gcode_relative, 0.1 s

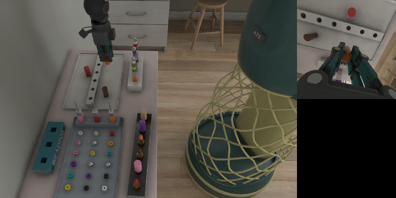R 629 -327 118, 0 0 -100, -42 -91 0, 19. Camera 716 446 796, -20 -57 -79, -94 34 0

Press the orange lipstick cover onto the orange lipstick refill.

G91 G1 X-0.6 Y21.4 Z8.8 A0.0 B0.0 C0.0 S0.2
